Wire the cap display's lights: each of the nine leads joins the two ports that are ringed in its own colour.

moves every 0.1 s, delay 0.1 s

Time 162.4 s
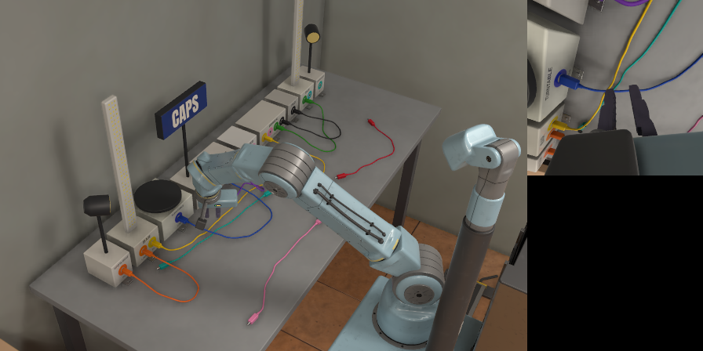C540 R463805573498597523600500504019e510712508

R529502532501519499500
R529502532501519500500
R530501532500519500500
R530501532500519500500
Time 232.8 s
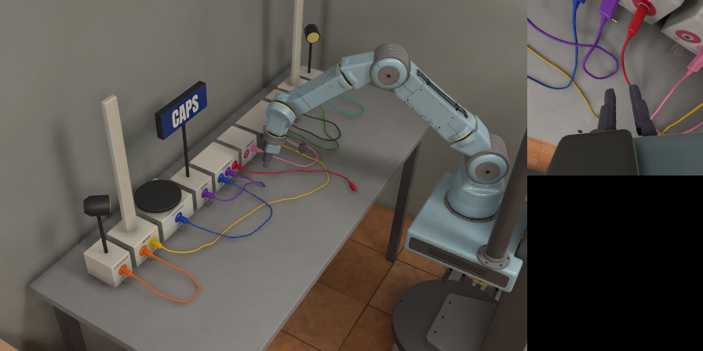C540 R501804626477597497483499599019e580710617

R527502498500481500500
R527501498500481500500
R527502498500481500500
R527502498500481500500
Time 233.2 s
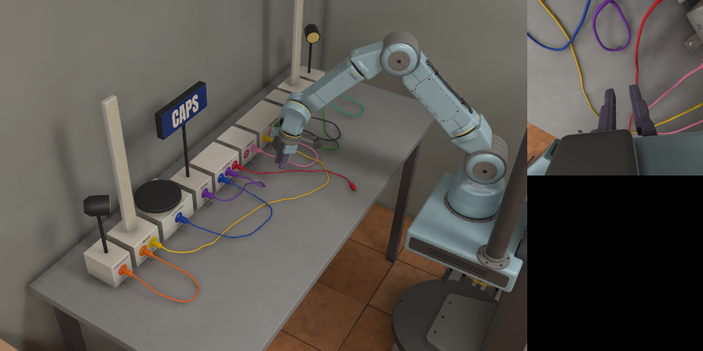C540 R513805625479597490456499590019e587704624

R527502498500481499500e514492511
R527501498500481499500e513492510
R527501497500481500500
R527501498500481500500
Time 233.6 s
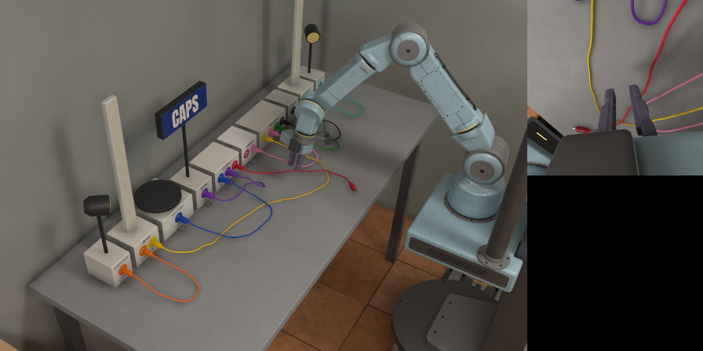C540 R525806624483597484432500573019e593700629

R527502498500481500500
R527502498500481500500
R527502499500481500500
R527502498500481499500
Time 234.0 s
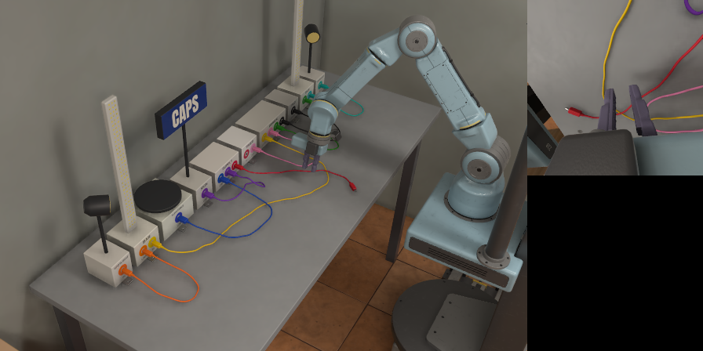C540 R538806623488597480412499547019e601697636

R527502498500481499500
R527502498499482500500
R527502499499481500500
R525503499500481500500
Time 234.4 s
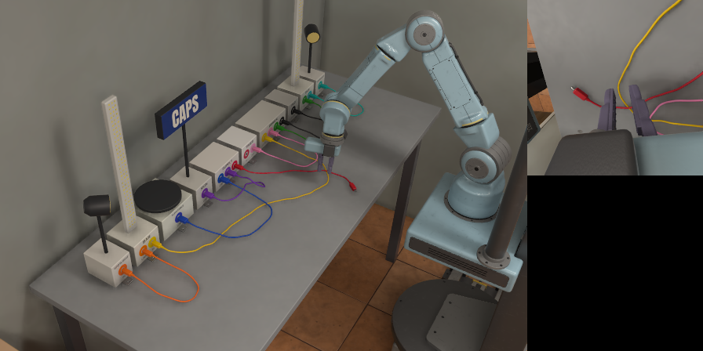C540 R548807622494597477403500523019e605696639

R525504498500481500500
R524505498500481500500
R522505499500482499500
R521506499500482499500
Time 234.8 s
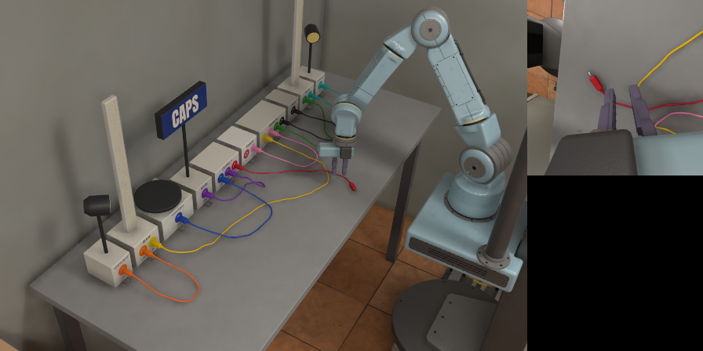C540 R559808621501597476400499494019e609695642

R518506499500484500500
R515504500500488500500
R511503500500491500500
R507502500500494500500
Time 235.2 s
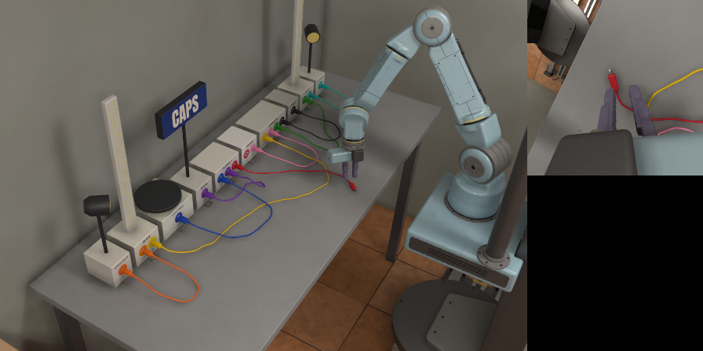C540 R567811621507597477404500471019e611695644

hold
hold
R500500500
hold
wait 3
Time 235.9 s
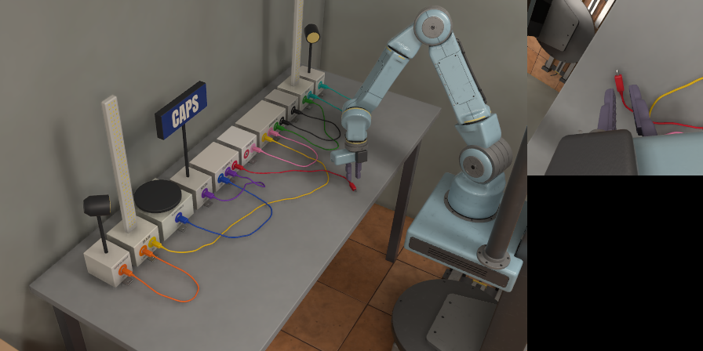C540 R569811621508597477406500466019e611695645

R501506501500500500503
R501513502500501500500
R501518503
R501518503500501500500
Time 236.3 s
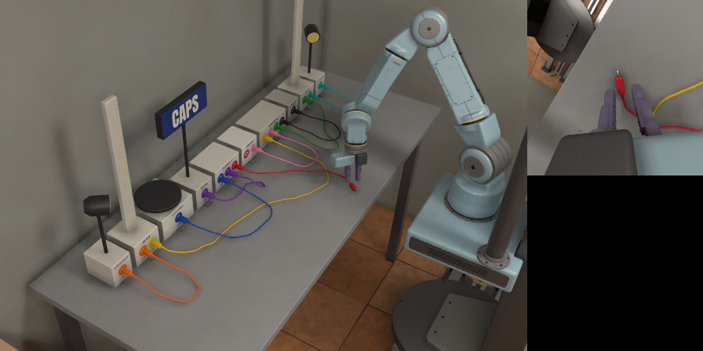C540 R570815622508597477406500467022e609696646

R500515502
R500511501
hold
hold
